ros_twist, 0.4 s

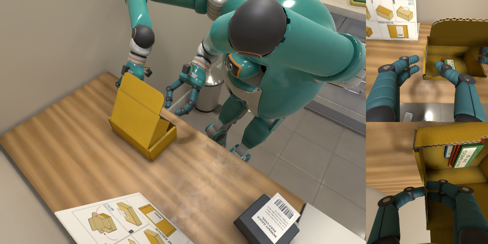R 533 -184 118, 55 16 -82, -25 97 2, 0, tips 0 -9 129, 12 5 130, -12 5 130. L 421 -18 168, 79 22 -58, 26 -96 -1, 32, tips 0 25 146, 12 -24 147, -12 -24 147. Base. Camera 639 346 655, -34 -49 -80, -83 56 1

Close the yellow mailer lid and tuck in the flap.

right_twist: {linear: {x: 0.000, y: 0.000, z: 0.000}, angular: {x: 0.00, y: 0.00, z: 0.00}}
right_gripper: {position: 0.000}
right_thumb: {thumb_x: 0.000, thumb_y: 0.000, thumb_z: 0.000}
right_index: {index_x: 0.000, index_y: 0.000, index_z: 0.000}
right_middle: {middle_x: 0.000, middle_y: 0.000, middle_z: 0.000}
left_twist: {linear: {x: -0.061, y: -0.024, z: 0.075}, angular: {x: 0.72, y: 0.10, z: -0.69}}
left_gripper: {position: 0.032}
left_thumb: {thumb_x: 0.000, thumb_y: 0.000, thumb_z: 0.000}
left_index: {index_x: 0.000, index_y: 0.000, index_z: 0.000}
left_middle: {middle_x: 0.000, middle_y: 0.000, middle_z: 0.000}
cmd_vel: {linear: {x: 0.000, y: 0.000}, angular: {z: 0.000}}
